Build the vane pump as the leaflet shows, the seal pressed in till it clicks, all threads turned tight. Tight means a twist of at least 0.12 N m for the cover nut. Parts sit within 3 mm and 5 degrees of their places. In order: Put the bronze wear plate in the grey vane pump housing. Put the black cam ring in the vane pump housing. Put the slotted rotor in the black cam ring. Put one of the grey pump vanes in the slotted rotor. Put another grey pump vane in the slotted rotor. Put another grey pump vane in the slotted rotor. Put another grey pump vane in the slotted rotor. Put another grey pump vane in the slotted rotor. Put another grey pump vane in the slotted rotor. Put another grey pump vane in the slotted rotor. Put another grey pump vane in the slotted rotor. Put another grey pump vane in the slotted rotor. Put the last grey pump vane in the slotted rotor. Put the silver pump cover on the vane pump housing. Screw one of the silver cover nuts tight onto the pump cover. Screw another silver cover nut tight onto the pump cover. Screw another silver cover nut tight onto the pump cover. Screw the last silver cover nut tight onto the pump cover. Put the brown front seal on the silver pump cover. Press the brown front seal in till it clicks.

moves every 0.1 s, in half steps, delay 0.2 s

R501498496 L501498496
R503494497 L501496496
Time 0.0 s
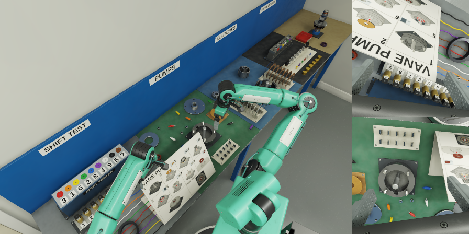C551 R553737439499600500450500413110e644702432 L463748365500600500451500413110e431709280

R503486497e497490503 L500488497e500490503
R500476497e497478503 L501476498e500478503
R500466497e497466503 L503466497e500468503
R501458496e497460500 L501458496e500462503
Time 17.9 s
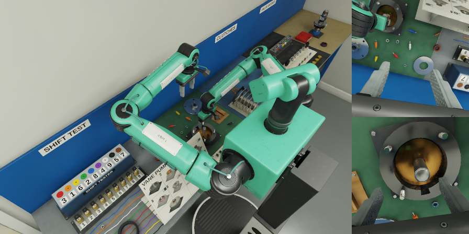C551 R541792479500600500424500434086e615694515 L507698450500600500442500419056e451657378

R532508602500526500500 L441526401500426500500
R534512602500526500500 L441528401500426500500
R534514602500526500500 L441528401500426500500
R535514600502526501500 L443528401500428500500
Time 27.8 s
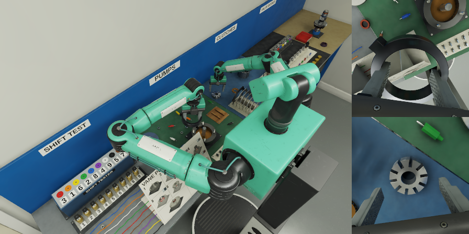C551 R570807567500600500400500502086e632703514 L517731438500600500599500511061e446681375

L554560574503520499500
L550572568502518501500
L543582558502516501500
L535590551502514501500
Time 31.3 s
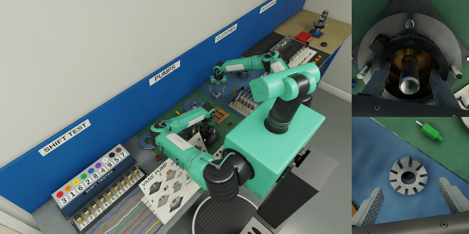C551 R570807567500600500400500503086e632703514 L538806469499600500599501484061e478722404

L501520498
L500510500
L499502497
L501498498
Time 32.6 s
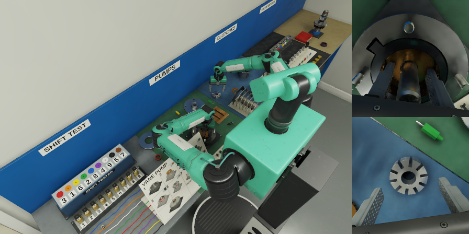C551 R570807567500600500400500503086e632703514 L538811469499600499599501484046e480725404

L500492496
L500470496
L499446497
L499428497
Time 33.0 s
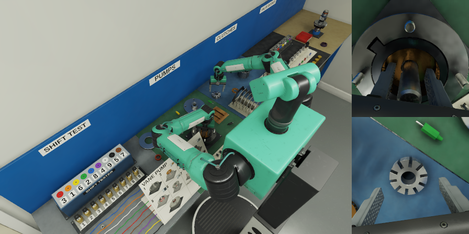C551 R570807567500600500400500503086e632703514 L538810469499600499599500484046e480725404

L500422496
L499432497
L499452497
L501476498
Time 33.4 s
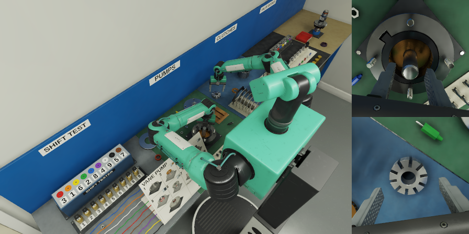C551 R570807566500600500400500503086e632703514 L538795469499600500599501484046e476718404

hold
hold
hold
hold
hold
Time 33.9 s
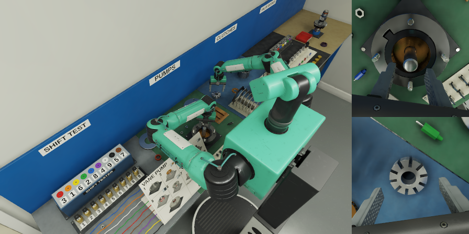C551 R570807566500600500400500503086e632703514 L538791469499600499599500484046e475715405

L500500494
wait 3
R503516493
R506534490502498501500
R506542491
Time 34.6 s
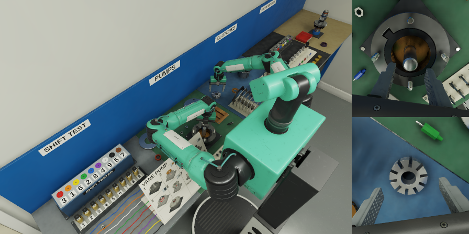C551 R570807566500600500400500503086e632703514 L538792468500600499599500484046e475715405

R502534494
R500520496
R499506497500500500500
R499498497
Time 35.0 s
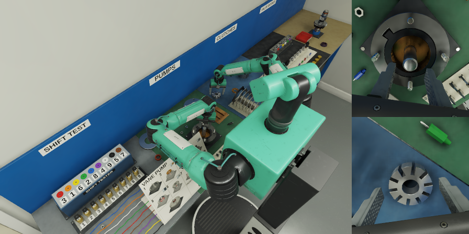C551 R571814566500600501400500502086e631707514 L538792468499600499599500484046e475715405

hold
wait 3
R500496496
hold
hold
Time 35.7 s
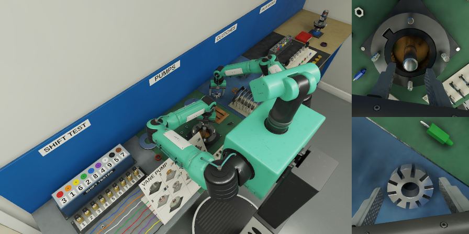C551 R571816566500600501400500502086e630708513 L538792468499600499599500484046e475715405

hold
R500496496500500500460
R500496496500500500460
R500496496500500500460
R501496498500500500490
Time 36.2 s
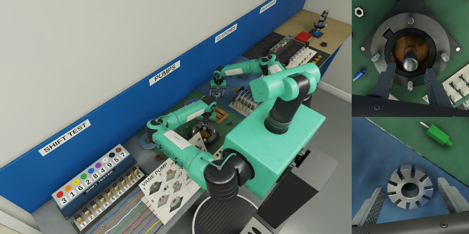C551 R571816565500600501400500502071e630708513 L538792468499600499599500484046e475715405

R500484496500500500490 L490496492502504501500
R499464493500500500490 L474496485502512501500
R491444475502498501500 L448494473500520500500
R483432446 L428494460500530500500
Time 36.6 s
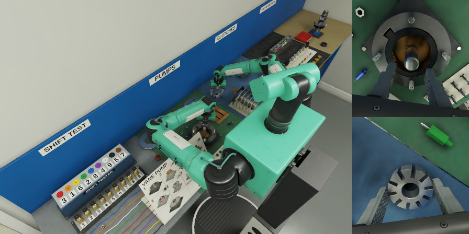C551 R571814565500600500400500502067e630708514 L536791468499600500598501482046e474714404

R475434419500496500500 L414492452500538500500
R471444406500494500500 L408492450500542500500
R469454401e512470503 L407492452500542500500
R468460398498496499500e501476503 L407494452498542499500
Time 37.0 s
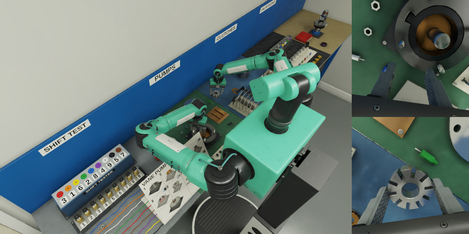C551 R567802554500600501400500499068e637700515 L521790460499600500592501460046e464711395

R468462398498494499500e492480503 L407492452498540499500
R468466397500494500500 L407492452500540500500
R468466397500494500500 L407492452500542500500
R468466397500494500500 L406490449500542500500e462472433
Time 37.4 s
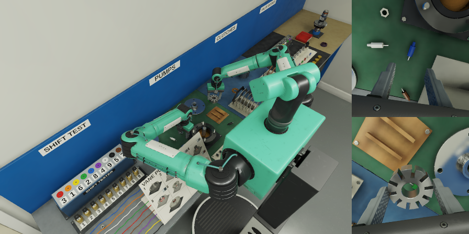C551 R560795533500600501400500496068e640694515 L502789451500600500576500435046e452706381

R466470398 L411492453499540502500e467472437
R466472398500496500500 L418492458499536502500e474478442
R467474396498494499500 L433496464500530500500e481486451
R467474396500494500500 L450494473500522500500
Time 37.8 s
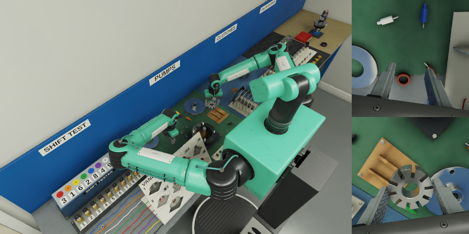C551 R553789512500600501400500493068e637692515 L483787441499600500554501416046e443700367

R468478397500494500500 L471496482500514500500
R468482397500494500500 L487496490
R468490397498494499500e434506499 L497498497500502500500
R469498401500494500500e422508495
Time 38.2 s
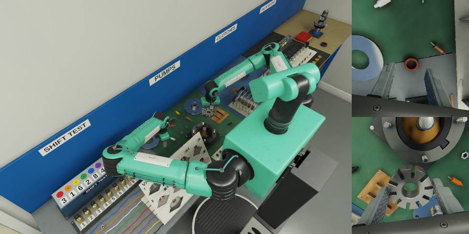C551 R546785491500600501401500488068e628691516 L473787436500600500541500409046e440697358

R473510418
R482522443499498502500 L501498496
R493522469 L501498496
R501512487
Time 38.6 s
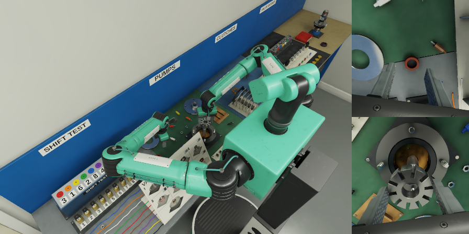C551 R539787472500600501401500485068e614693515 L473787436500600500541500409046e440697358

R501502496
hold
hold
hold
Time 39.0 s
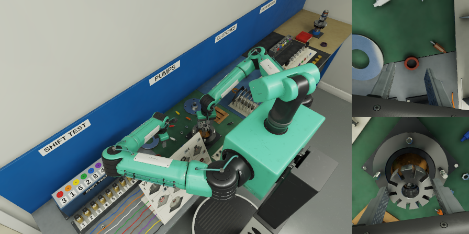C551 R539790470499600500401499485068e611696514 L473787436500600500541500409046e439697357

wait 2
R502496501 L503498499
hold
L503498499
hold
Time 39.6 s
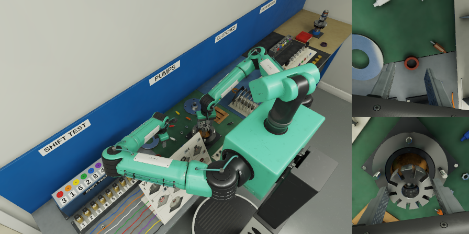C551 R539790470499600501401499485068e611696514 L473787436500600500541500409046e439697357

hold
R503498497500498500500
R504500495
R504506495
R501512496
R501524498
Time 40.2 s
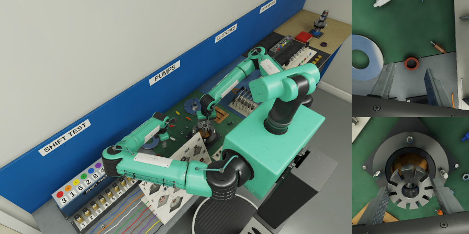C551 R539790470499600500401499484068e611696515 L473787436500600500541500409046e440697358

R501534498
R503542499
R501542498
R501542498
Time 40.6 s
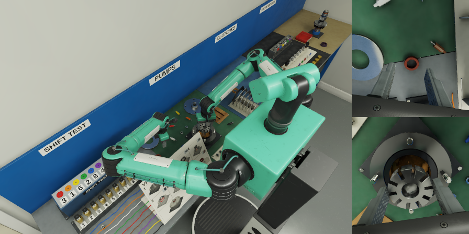C551 R539796470499600500401500484068e610700514 L473787436500600500541500409046e440697358

R501538496
R503524499
R503508499
hold
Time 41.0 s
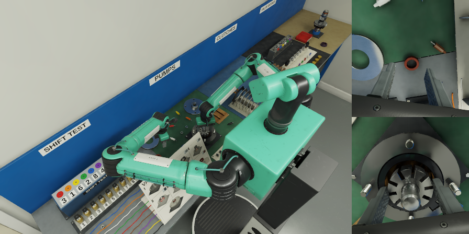C551 R539805470500600500401500484068e608705513 L473787436500600500541500409046e440697358

hold
R501500498500500500512
hold
hold
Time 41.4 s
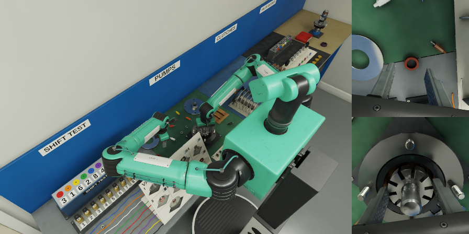C551 R539807470500600500401500484068e608706512 L473787436500600500541500409046e440697358

hold
R503490497
R503474497e499480504
R503454499
R503440499
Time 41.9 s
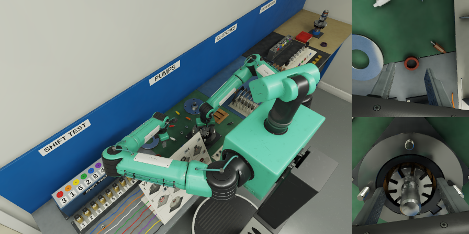C551 R539806470500600500401500484080e608706512 L473787436500600500541500409046e440697358

R501442498
R501452498
R501470498
R501486498
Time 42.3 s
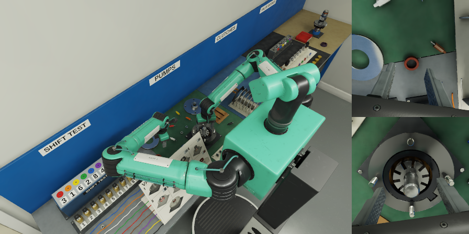C551 R539796470499600500401499484080e610699514 L473787436500600500541500409046e440697358

hold
hold
R515492495500494500460
R530488489500486500460
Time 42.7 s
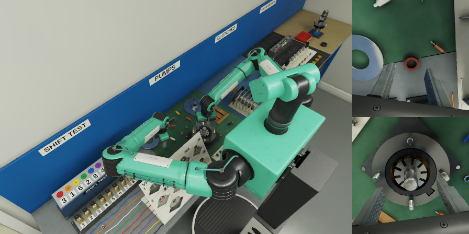C551 R539792470500600500401500484080e611697514 L473787436500600500541500409046e440697358

R555496481500476500460 L503498499
R573510475500468500464
R585522472500462500500
R590528469501460498500e542506502
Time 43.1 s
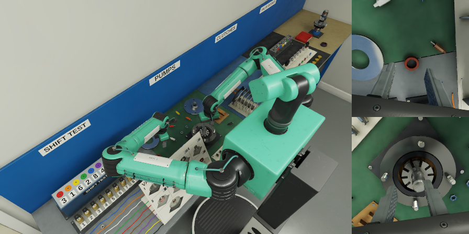C551 R545791468500600500403500474034e615696515 L473787436500600500541500409046e440697358

R591530468501460498500e540506501
R588532469500462500500
R580532472500464500500e556530495
R569528474500468500500e555534492
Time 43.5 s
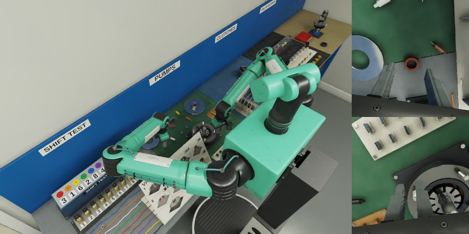C551 R563797462500600501414500448016e624698515 L473787436500600500541500409046e440697358

R553524481500476500500e549534490
R536520486500486500500e539530490
R518512492500492500500e523522492
R506504496e505506498
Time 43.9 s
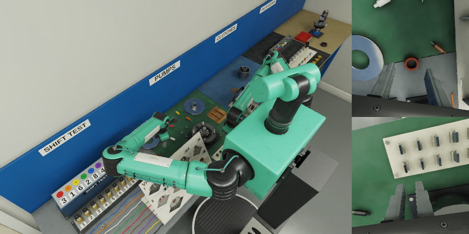C551 R577803457500600501428500430016e636704514 L474787436500600500541500409046e440697358

Re497498501
hold
hold
R501500498
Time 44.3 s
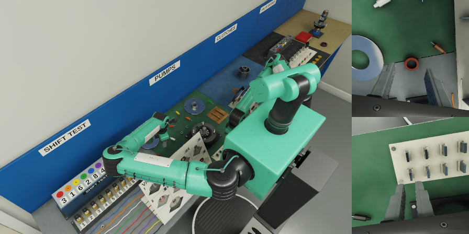C551 R580805456500600500431500428016e639707513 L473787436500600500541500409046e440697358

R501504498
R502522494500502500500
R504540491500504500500
R505544493
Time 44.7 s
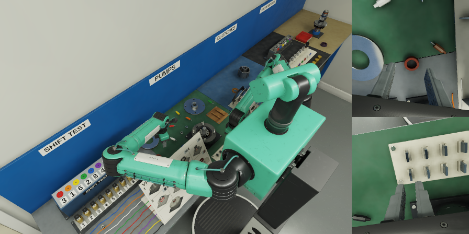C551 R580806456500600500431500428016e639707513 L474787436500600500541500409046e440697358

R501538496
R501524498
R501510498
hold
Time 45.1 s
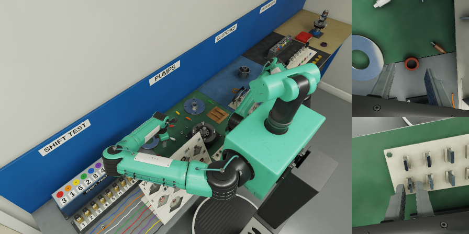C551 R580815456500600500430500429016e637712512 L473787436500600500541500409046e440697358

hold
R501498498500500500484
hold
hold
hold
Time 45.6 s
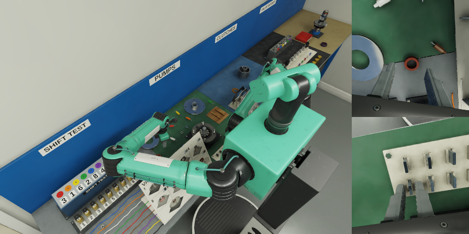C551 R580815456500600500430500429008e637713512 L473787436500600500541500409046e440697358

R501494498
R501476498
R498454499
R486432503499498497500
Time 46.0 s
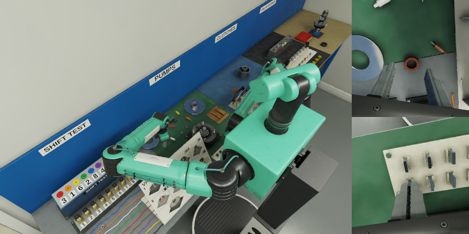C551 R580814456500600500430500429003e637713512 L473787436500600500541500409046e440697358

R468420509498494495500
R450420517496490494500
R435424521494488493500
R427428525495486491500e441444513
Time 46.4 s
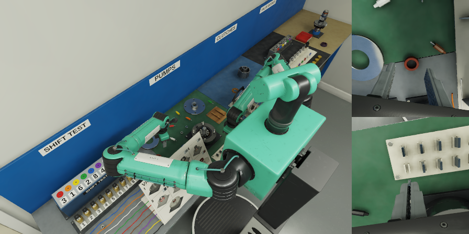C551 R576800457501600499431500427003e637706513 L474787436500600500541500409046e440697358

R427430526493486491500e437448507
R427432526493486491500e442454505
R427432525495486491500e444460501
R427432525495486491500e440460499
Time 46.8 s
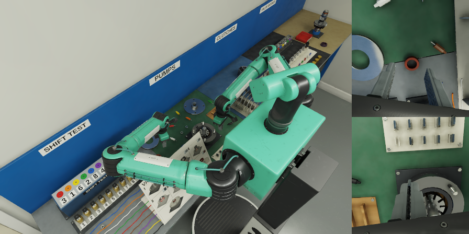C551 R560785463508600495439501421003e626695516 L473787436500600500541500409046e440697358

R427434525495486491500
R429446525495486491500
R434460525495488491500
R447506520496490494500
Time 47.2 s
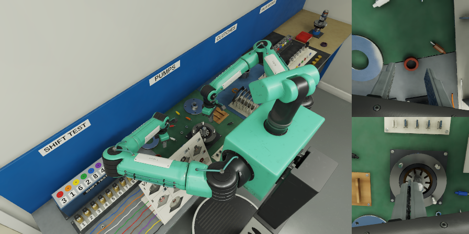C551 R545772469515599492447501415003e615686516 L473787436500600500541500409046e439698358

R457546515497492497500
R471582512499494497500
R482598508499496497500e460554486
R490602503e463552485
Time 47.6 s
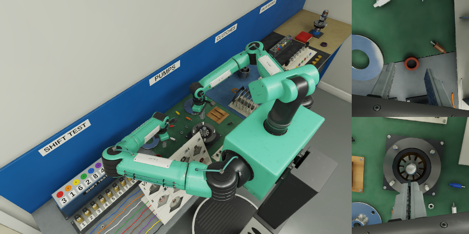C551 R534775473520597490453500412003e604687514 L473787436500600500541500409046e439698358

R496596500e476554486
R501578498e481548488
R500552500e487532490
R501530498
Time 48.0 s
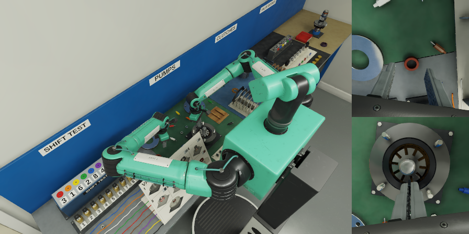C551 R532796474522597489455500411003e597698511 L473787436500600500541500409046e440697358

R503512499
hold
hold
hold
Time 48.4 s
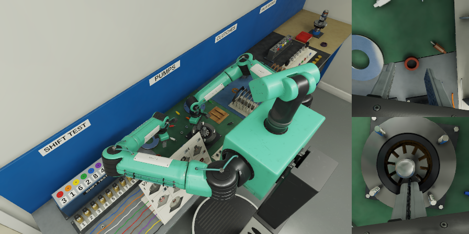C551 R532802474521597490455501411003e595703510 L473787436500600500541500409046e440697358

R501500498
R501504498
R498508499500498500500
R500510500501498503500
R503512499506500511500
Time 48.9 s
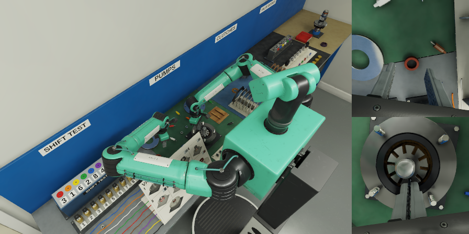C551 R531802474521597490455500411003e595703510 L473787436500600500541500409046e440697358

R506512496513500522500
R508512497515500528500
R508508497511500526500
R505506498508500518500
